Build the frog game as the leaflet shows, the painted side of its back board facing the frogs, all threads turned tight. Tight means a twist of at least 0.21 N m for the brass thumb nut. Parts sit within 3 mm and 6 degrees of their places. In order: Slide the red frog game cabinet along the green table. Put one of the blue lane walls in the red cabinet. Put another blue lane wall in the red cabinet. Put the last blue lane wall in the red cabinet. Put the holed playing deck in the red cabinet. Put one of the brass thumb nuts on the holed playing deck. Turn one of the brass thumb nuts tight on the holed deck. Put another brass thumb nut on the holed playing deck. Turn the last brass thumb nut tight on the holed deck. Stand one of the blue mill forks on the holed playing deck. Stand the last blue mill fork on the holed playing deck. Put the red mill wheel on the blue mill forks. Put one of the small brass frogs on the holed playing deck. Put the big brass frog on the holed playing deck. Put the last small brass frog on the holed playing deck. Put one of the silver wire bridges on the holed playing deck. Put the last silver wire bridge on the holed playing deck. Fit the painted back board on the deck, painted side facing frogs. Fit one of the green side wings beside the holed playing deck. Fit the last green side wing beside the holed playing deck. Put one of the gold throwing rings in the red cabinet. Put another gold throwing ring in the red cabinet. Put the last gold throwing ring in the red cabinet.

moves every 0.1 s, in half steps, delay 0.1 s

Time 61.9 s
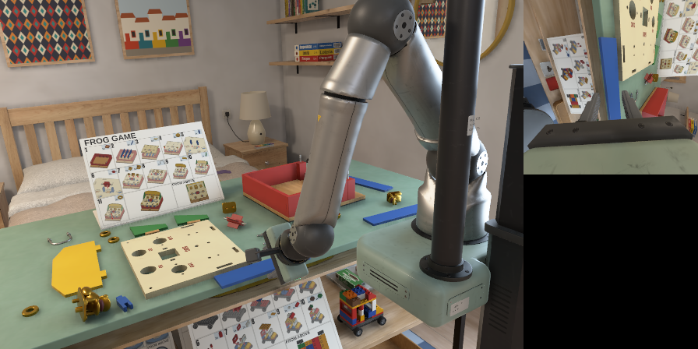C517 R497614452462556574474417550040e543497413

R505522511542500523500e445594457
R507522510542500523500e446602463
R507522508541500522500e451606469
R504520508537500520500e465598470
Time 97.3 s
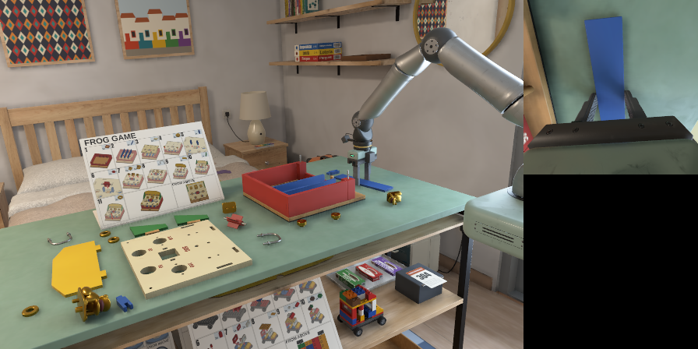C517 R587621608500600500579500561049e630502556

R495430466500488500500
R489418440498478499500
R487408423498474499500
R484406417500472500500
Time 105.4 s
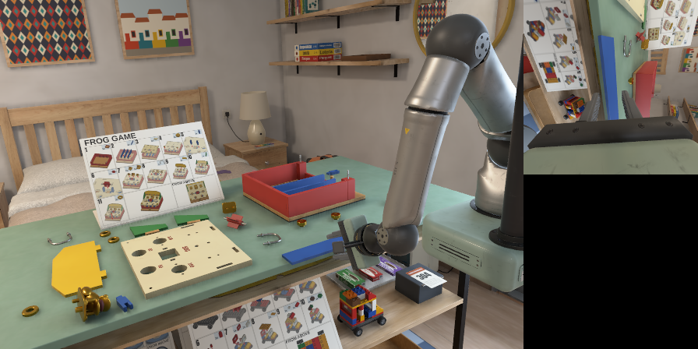C517 R537617475458539582482408535040e581509432

R509522509541500522500e458604462
R505520511537500520500e467596471
R502516514531500515500e471582486
R495510524519500509500e477550501
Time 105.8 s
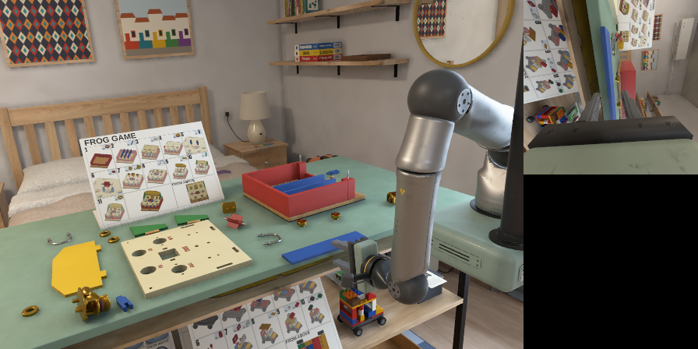C517 R539621477454507589497400506040e573529426

R488504531509500504500e484522508
R486500529
R489500522
R495500511
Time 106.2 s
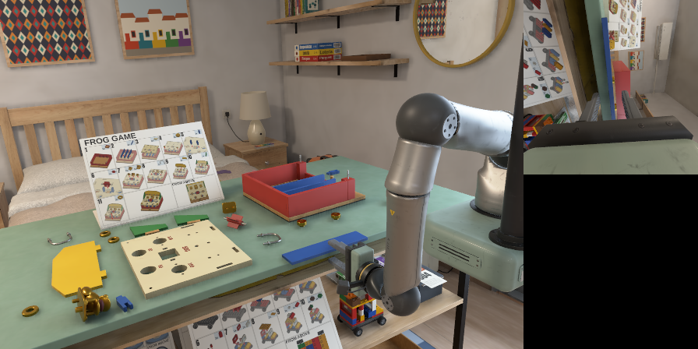C517 R536622483454499589500400499040e570533428

R498500503500500500460
hold
hold
hold
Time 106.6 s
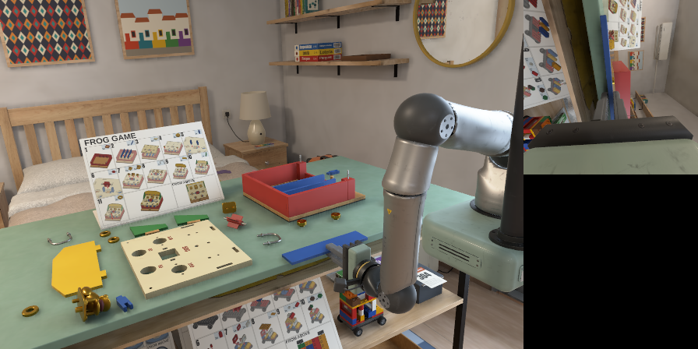C517 R536622484454499589500400499007e570533428

hold
hold
R500482500
R500456500497500498500
R501428498492498497500
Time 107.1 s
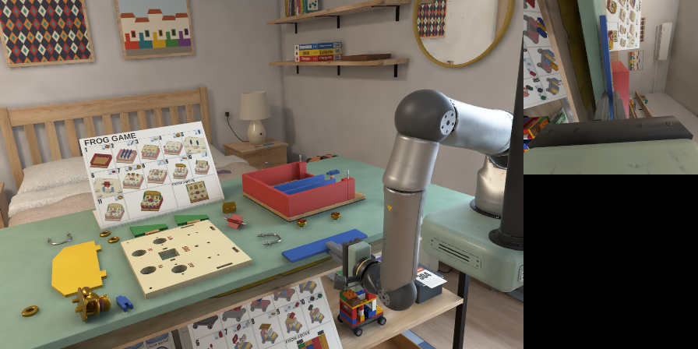C517 R536617484454500589499400500007e572527429

R501408498488498496500
R500392500482496494500
R498386503478496493500
R495392524473494490500
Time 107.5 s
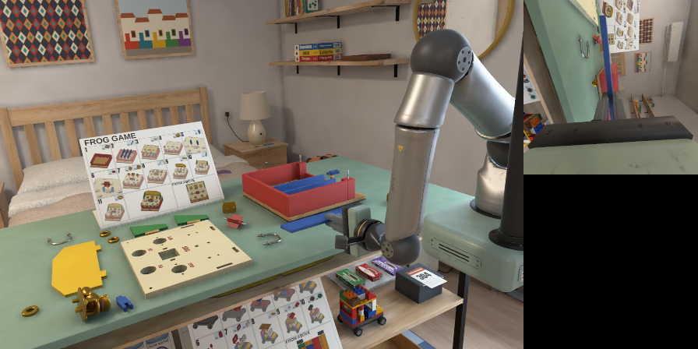C517 R536595484452514586495401513007e584498441

R490408547468494489500
R484444580467494488500
R477478602465494487500
R478496615467494488500
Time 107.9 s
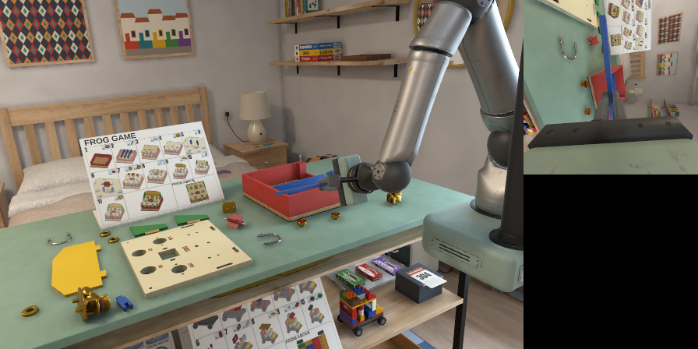C517 R532582500450540577485409538007e601477464

R481502615467494488500
R479506613467494488500
R478506615467494488500
R479506616468494486500e506496546
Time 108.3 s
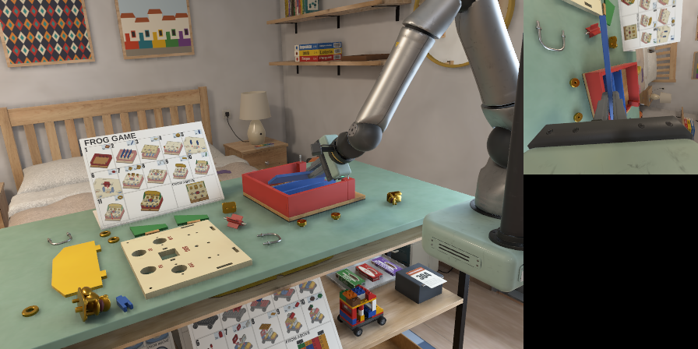C517 R528583526452563561474423559007e607472479

R481506610469494488500
R485504585475496490500
R488502563483498493500e489508539
R488500551486498495500
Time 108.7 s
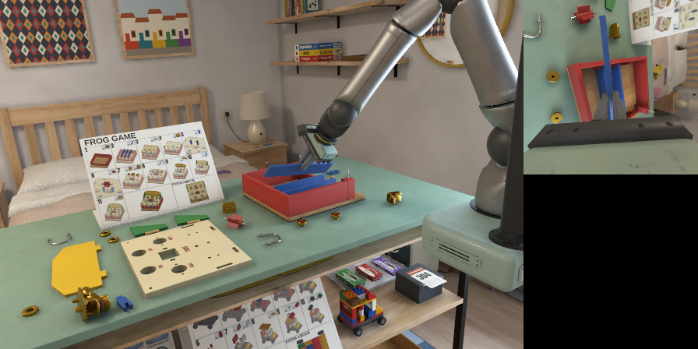C517 R524584545456577547467438571007e605473488

R491500553486498495500
R491502553485498494500e513510587
R490502557483498493500e513516587
R491502560483496493500e511520583
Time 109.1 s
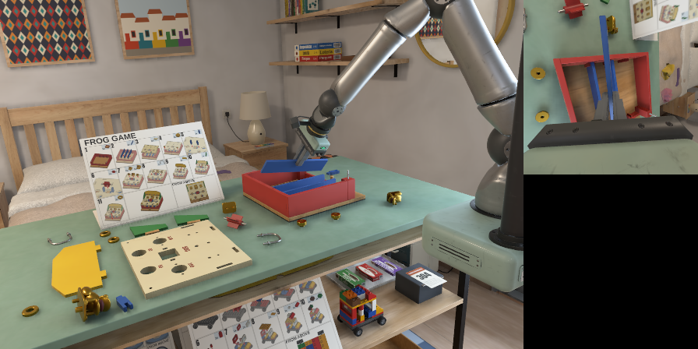C517 R522584558460584537464448577007e608476506

R492502559483496493500e508524578
R487502575480496490500e502536588
R482502596474496488500e499558610
R482502606469496488500e495574615
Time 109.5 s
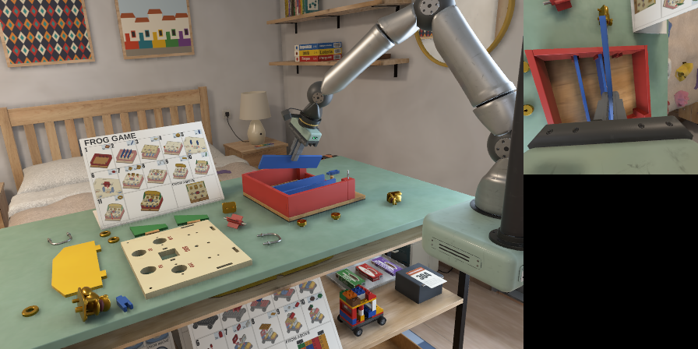C517 R519584575466591521458465584007e608484526

R486502601471496489500
R489518573477496491500
R493538540483498493500
R497540515491500496500
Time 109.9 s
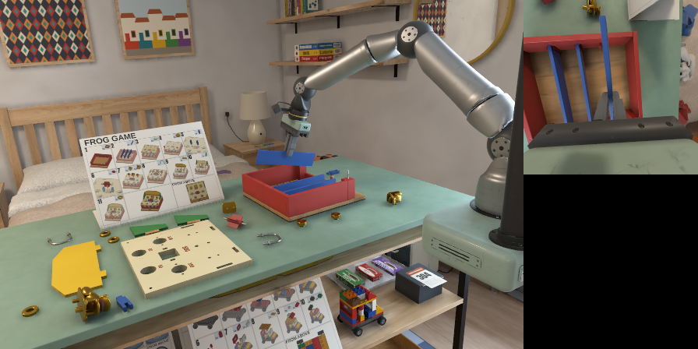C517 R517589591473596502454485587007e605501544

R499530504
R500518500
R500508500
hold
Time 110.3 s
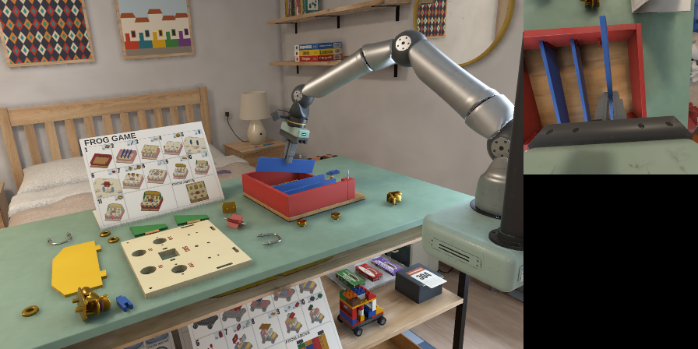C517 R517593591473596501454486588007e604504545

hold
R500500500
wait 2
R500512500
R501522498
R504518495
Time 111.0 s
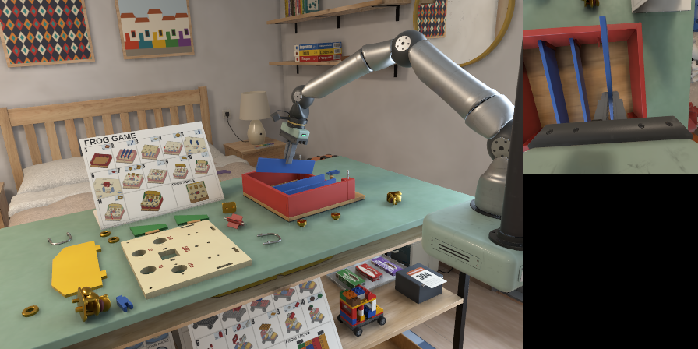C517 R517595591473596501454486588007e603504546

R506508492
R504504491
R504506491498500499500
R501506498496500495500
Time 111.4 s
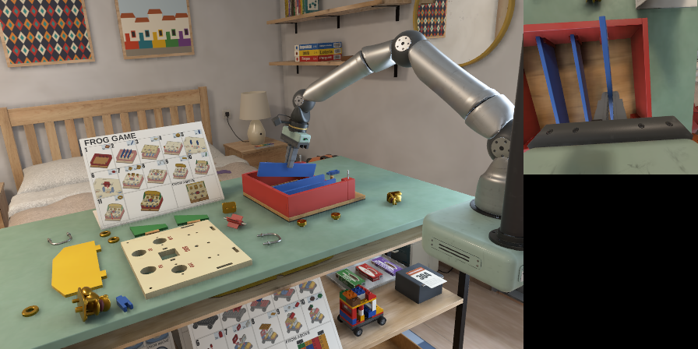C517 R518597590473596502453485587007e604503545

R495512506495502489500
R491516509499504484500
R489516505503504482500
R493514502503502485500
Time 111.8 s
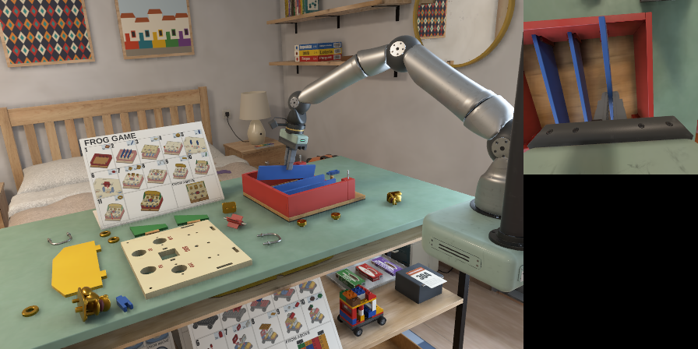C517 R517600591483598501453491588007e597509545

R496512499503500490500
R500508497502496494500
R502504494501494496500
R503504492502492497500
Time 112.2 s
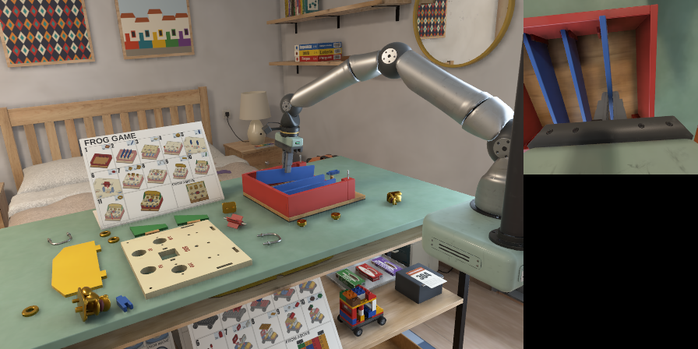C517 R516602591489599502452493587007e594511544

R503504492500492497500
R501508498493496492500
R496514502488500489500
R496520502494502488500
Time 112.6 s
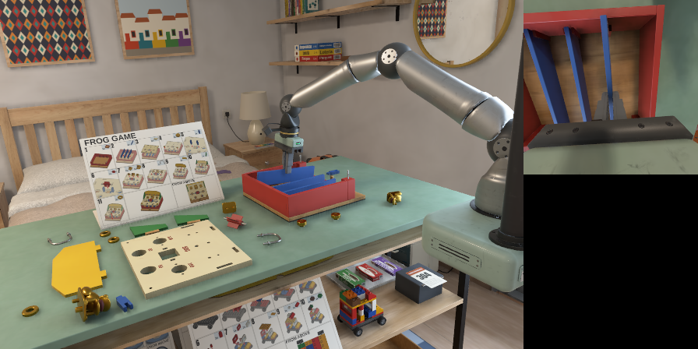C517 R516603591492600500450496586007e592515545

R497522500500502493500
R497512500502500497500
R499504502
R500500500
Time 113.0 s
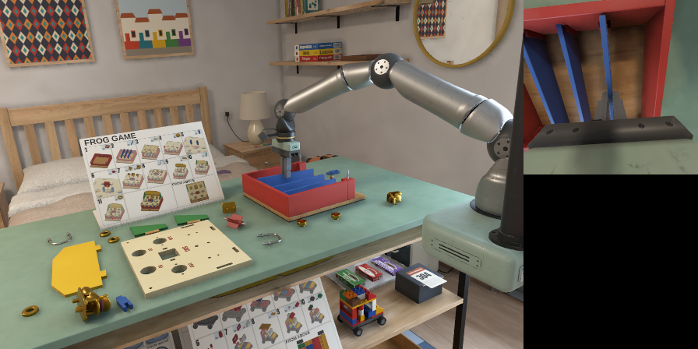C517 R515606591497600499450500587007e589518545

hold
R500500500
R500504500501500498500
R500510500
R500512500502500497500
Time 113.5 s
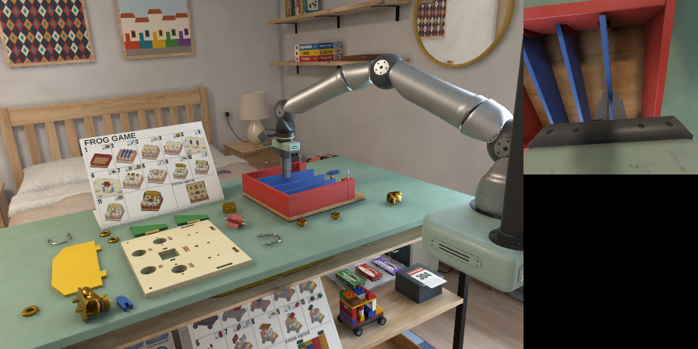C517 R515607591498600499450500587007e589519545

R500510500
R500510500501500498500
R500510500
R500508500500500500500
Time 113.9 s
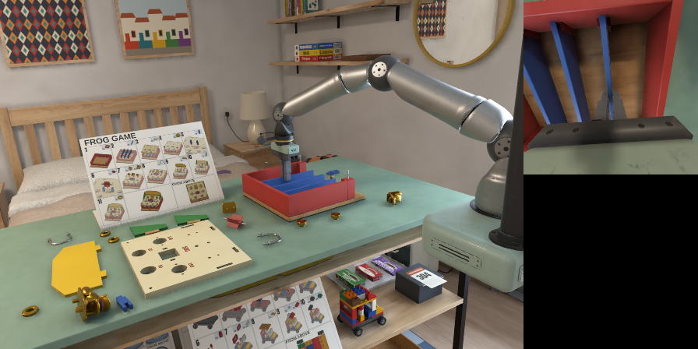C517 R515609591500600501450499587007e587520545

hold
hold
R500500500
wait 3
R500500500500500500523
hold
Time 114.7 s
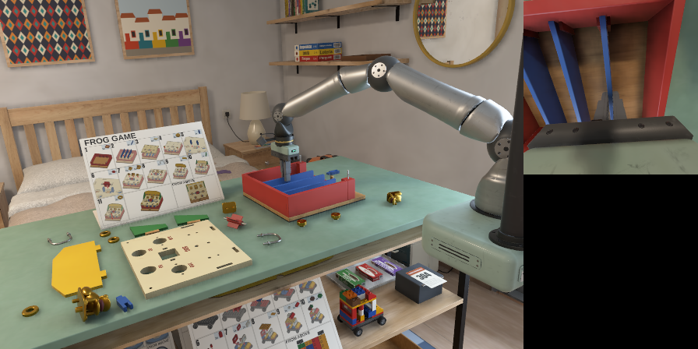C517 R515609591500600501450499587015e587520545

hold
hold
R500498500
R500484500
R502466501
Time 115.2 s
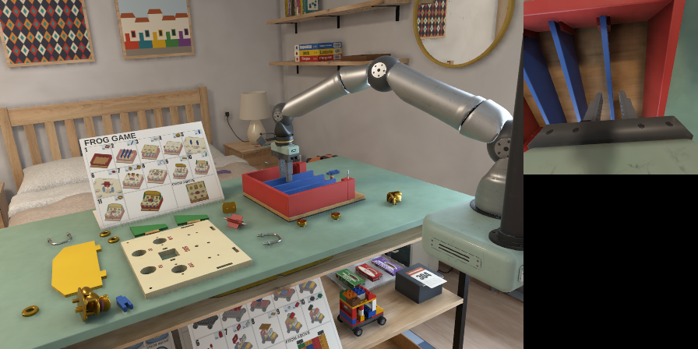C517 R515608591500600501450499587030e587519544

R502452501
R500450500
R498460499
R498472499
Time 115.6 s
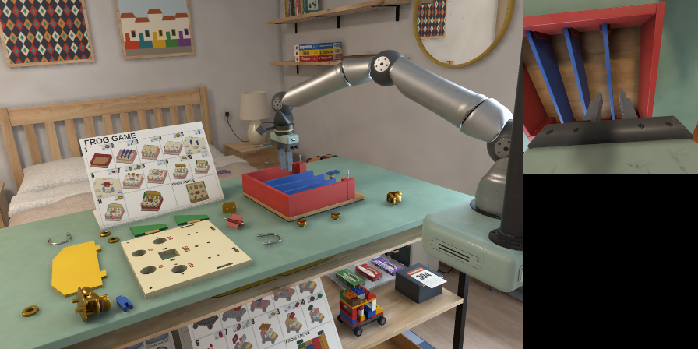C517 R515598591500600501450499587030e589515543

R500488500498500499500
R500496500
hold
hold
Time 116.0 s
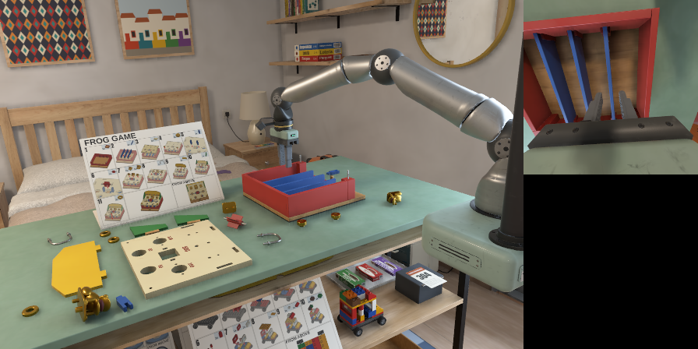C517 R515596591500600500450500587030e589515543

R494500481500494500540
R485502459500486500540
R476500435500476500540
R470500419500468500500
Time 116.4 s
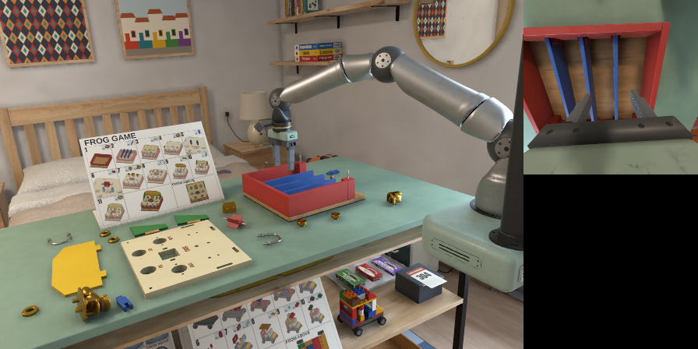C517 R512596582500600500441500581090e588512540

R468500408500458500500
R465498405500450500500
R470500416500450500500
R475500430500454500500
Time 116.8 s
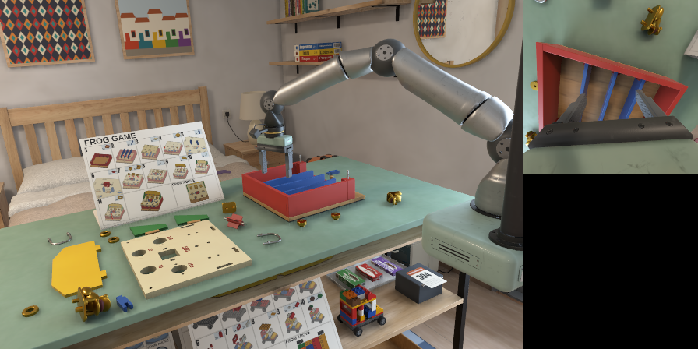C517 R505596562500600501417500555090e585508534

R480500446500460500500
R485500457500468500500
R490500470498478499500
R493500480498486499500
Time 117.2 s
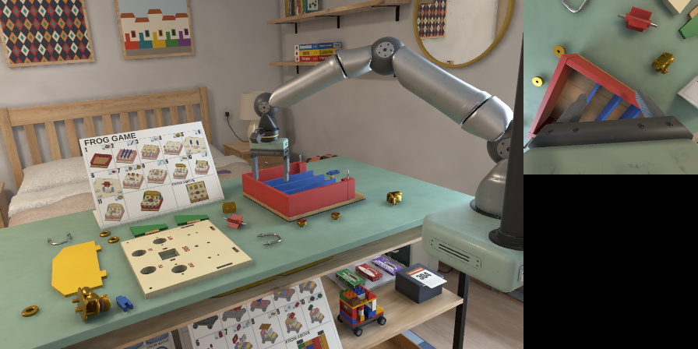C517 R501596552500600501406500533090e584507531

hold
R500500497500498500500
hold
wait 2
B500506500
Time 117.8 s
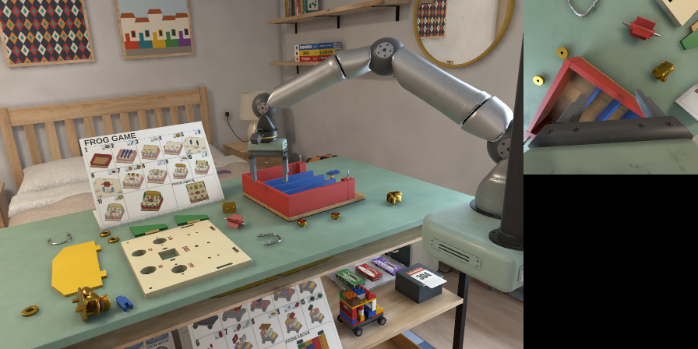C517 R501596551501600500405500530090e583507531

B500517500
B500529500
B500540500
B500548500
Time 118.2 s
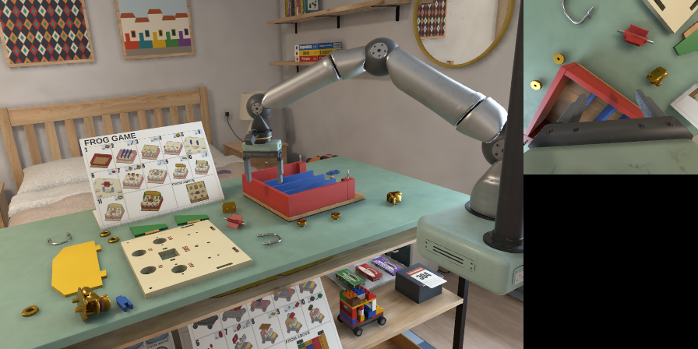C517 R493596547500600500405500530090e573507525

B500555500
B500560500
B500563500
B500563500
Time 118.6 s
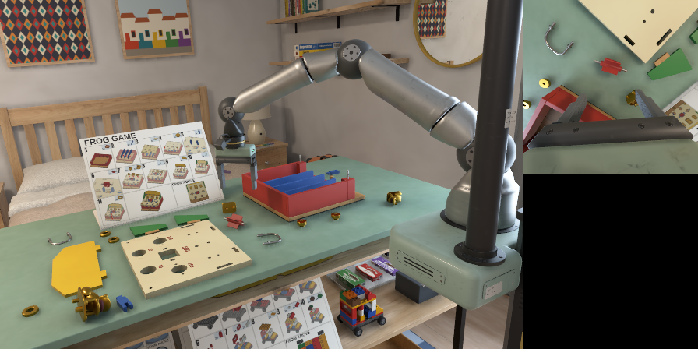C517 R470596535501600500405500530090e550507513

B500561500
B500557501
B500551501
B500543500
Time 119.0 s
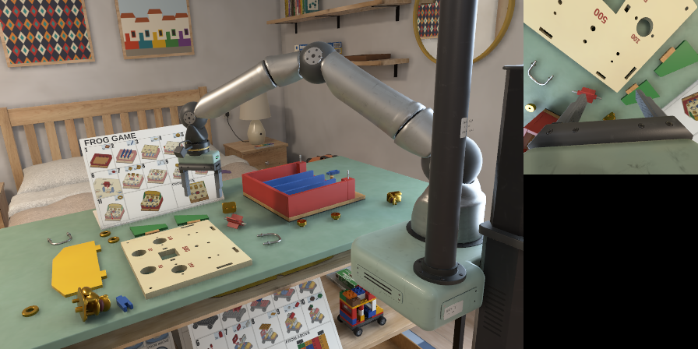C517 R446596523501600500405501530090e527507501

B500533500
B500522500
B500510500
hold
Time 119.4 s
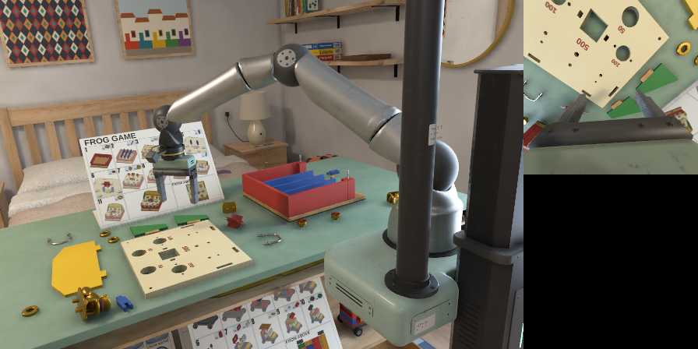C517 R435596517501600500405501530090e517507496

hold
hold
hold
R493500485500490500500
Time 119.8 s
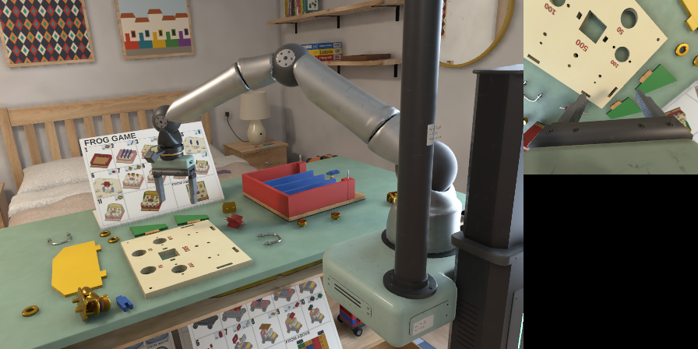C517 R435596517501600500405500530090e518507497

R488500466500476500500
R480500446500462500500
R474502434500452500500
R469512418500446500500
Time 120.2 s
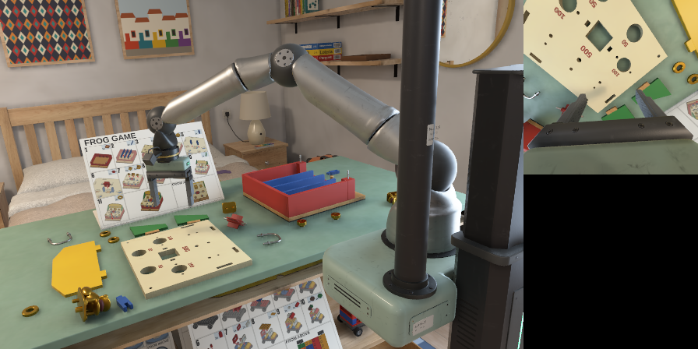C517 R432596508500600500400500508090e515508494

R466522408500446500500
R467536409500450500500
R469548418500458500500
R475546430498468499500
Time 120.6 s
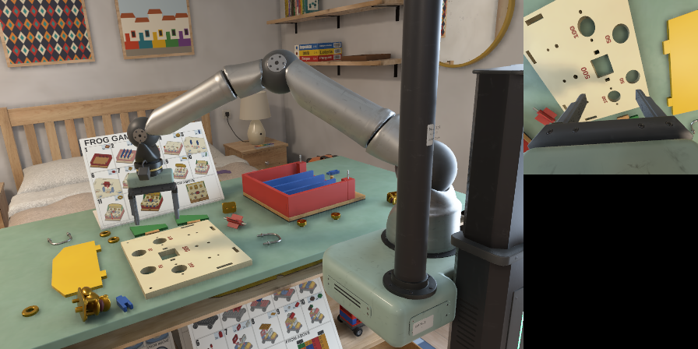C517 R424603489500600501405501469090e508513488

R481538444500476500500
R487526463499484502500
R492516477499490502500
R495508489500496500500
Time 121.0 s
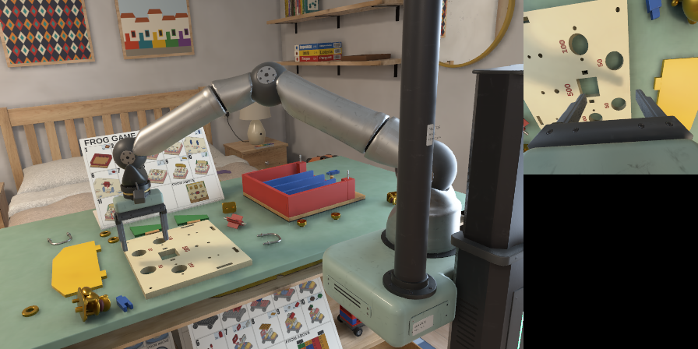C517 R420610478500600500411500453090e503518485

R498504496
hold
R500500500
hold
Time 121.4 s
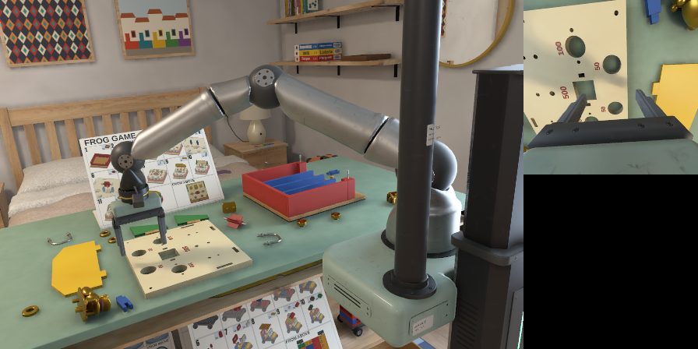C517 R420611477501600500412501453090e503518485

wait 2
R500518500
R500536500
R498542499
R498540499
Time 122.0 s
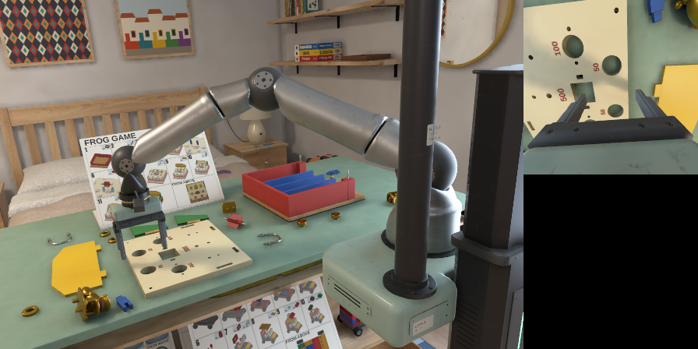C517 R420616477501600500412501453090e501521485

R500532500
R502524501
R500512500
R500504500
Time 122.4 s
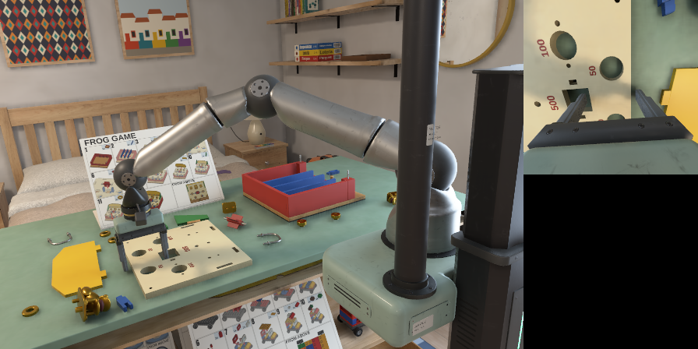C517 R420622477501600500412501453090e500524485

hold
R500500500500500500469
hold
hold
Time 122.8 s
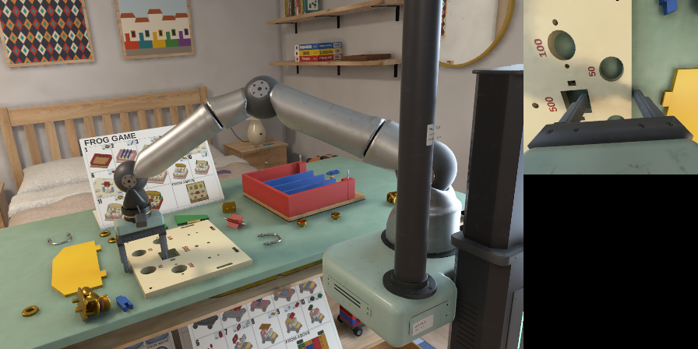C517 R420623477501600500412501453071e500524485

hold
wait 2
R502478501
R505454506499504502500
R524432525501516498500
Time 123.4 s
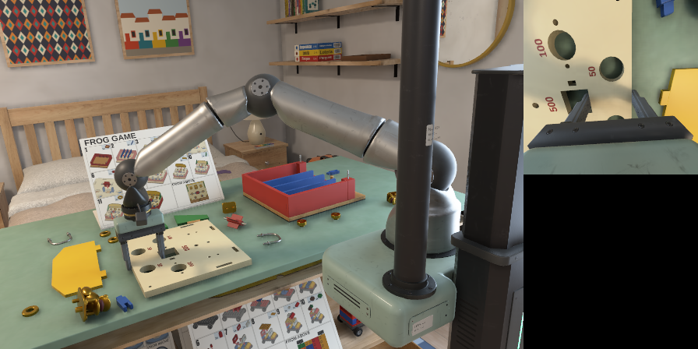C517 R420618477498600499411498454072e502521486

R543422539502524497500
R555420547502530497500
R558424552502534494500
R557430551502534494500
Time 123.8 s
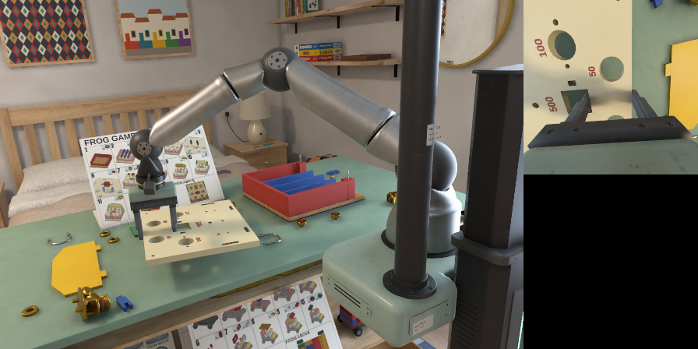C517 R431602487498600500403498476072e514506489

R557436551501534496500
R555446547501534496500
R552458548501534496500
R549470545501534496500
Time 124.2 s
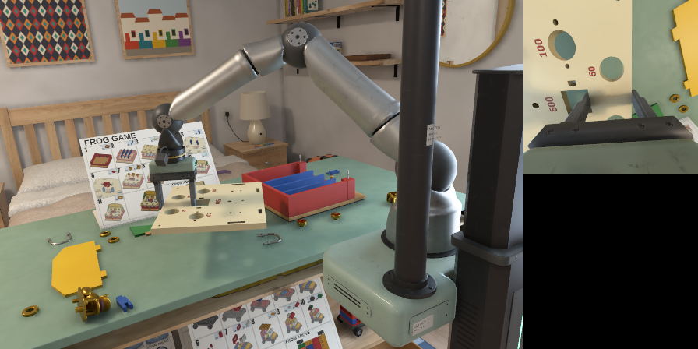C517 R442591497498600500400498503072e526495490

R548480543501534496500
R545488540501534496500
R545492540499534494500
R545496540499534494500
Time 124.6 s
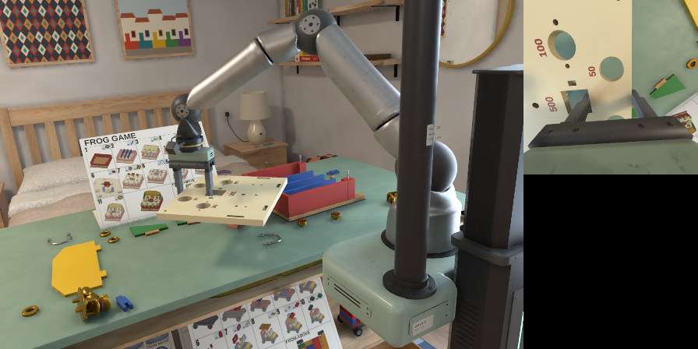C517 R453589507498600500405498530072e533489490

R543496539501534496500
R544496537499532494500
R544496537498534493500
R544498537496534495500
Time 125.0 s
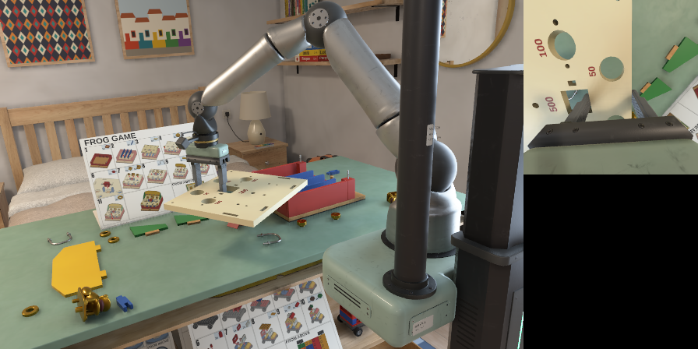C517 R462589515500600501416499555072e538486490

R543496539498534496500
R545496540498532496500
R544496537496534495500
R544496537496534495500
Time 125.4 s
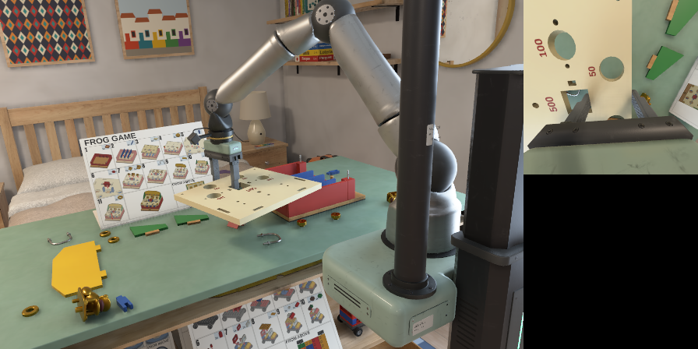C517 R472589524500600500435500576072e543484491

R543496536498534496500
R543496539498534496500
R543496539497534498500
R543496536497534498500
